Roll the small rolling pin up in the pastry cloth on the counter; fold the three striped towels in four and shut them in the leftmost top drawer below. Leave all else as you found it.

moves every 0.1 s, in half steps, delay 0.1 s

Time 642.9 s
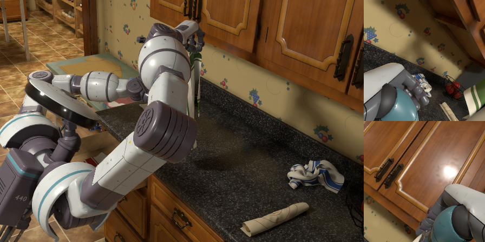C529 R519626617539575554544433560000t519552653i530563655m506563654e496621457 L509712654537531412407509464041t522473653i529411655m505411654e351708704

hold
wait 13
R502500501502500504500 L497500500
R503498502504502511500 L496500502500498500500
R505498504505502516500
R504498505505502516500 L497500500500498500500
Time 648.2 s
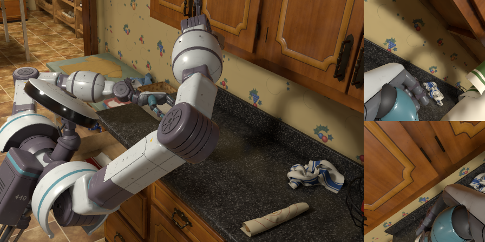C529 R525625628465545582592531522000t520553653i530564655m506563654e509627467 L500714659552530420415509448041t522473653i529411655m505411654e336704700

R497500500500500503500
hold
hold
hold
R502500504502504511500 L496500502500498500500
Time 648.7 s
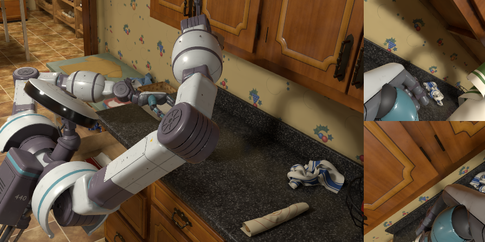C529 R525625628465544583592532522000t520553653i530564655m506563654e510627467 L500714659552530420415508448041t522473653i529411655m505411654e336704700

R504502505502506524500 L495502504
R504502508503508530500 L492502504500496500500
R506502509505508531500 L493502502500496500500
R504502508505508531500 L493498502500496500500
R505502506502508531500 L495500504500496500500
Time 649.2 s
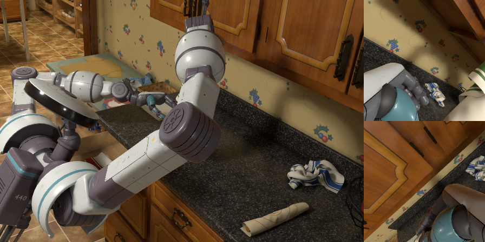C529 R526625630462537585587546519000t520553653i530564655m506563654e511628469 L499714659554530421416508446041t522473653i529411655m505411654e334703699

R504502505502508531500 L495502504500496500500
R504502508503508530500 L493502502
R504502508501508528500 L492502504500496500500
R504502508501508528500 L492500504
R501502508500506530500 L493498502500496500500
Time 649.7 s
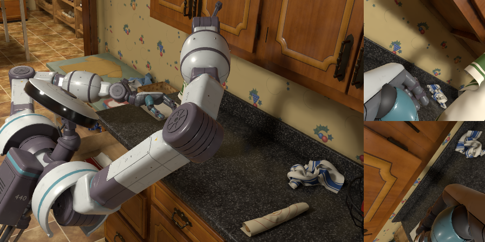C529 R527625632460523589571569514000t520553653i530564655m506563654e513629471 L497714660557530423418508443041t522473653i529411655m505411654e332702698

R502500507499506529500e522516514 L493500502500496500500
R504500508500506527500e529524514 L495500504
R507502508500508527500e523522512 L495502504500496500500
R504504508500508527500 L496502502
R501500506501506526500 L494498501500496500500
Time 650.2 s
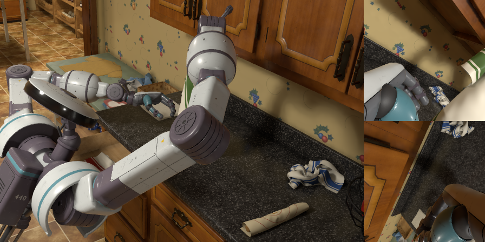C529 R528625634462513592552585510000t521553653i530565656m506562654e517632474 L496715661559530425420508440041t522473653i529411655m505411654e329700697

R501500506501506526500 L493500502
R502502507501506526500 L493500502502498501500
R502502507499504524500 L495502504502498501500
R502502507498504523500 L496500502501496498500
R502500507498504523500 L496502502
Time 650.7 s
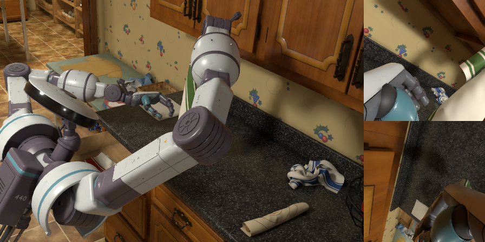C529 R528625636465504594532594508000t521553653i531565656m506562654e519634476 L494714662561531427422509439041t522473653i529411655m505411654e327698696

R501500506498504523500e515512514 L494500501500498500500
R502500504496504522500e522520514 L493502502499498502500
R504502505497506520500 L495500504500496500500
R504500505499504522500 L496502502
R501500506500504520500 L496500499
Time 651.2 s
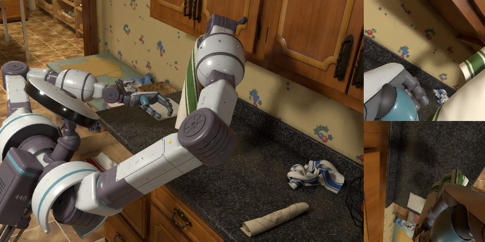C529 R529625637469500595513599504000t521553653i531565656m506562654e522636479 L493715663563530428424509436041t522473653i529411655m505411654e326695695

R501500506499504519500 L496500502500498500500
R501502506497504518500 L496500502
R502500504497504518500 L496500502502498501500
R502500504498502516500 L496502502
R500500503500502510500 L499498502500498500500
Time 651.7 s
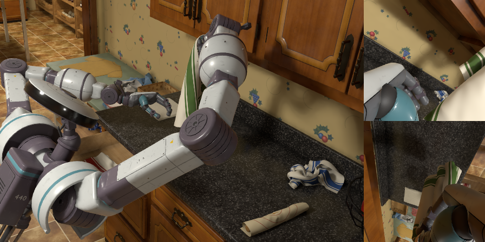C529 R530625639473497596496600503000t521553653i531565656m506562654e523637481 L492715663564530430425509435041t522473653i529411655m505411654e325691694

hold
hold
hold
hold
L500500500
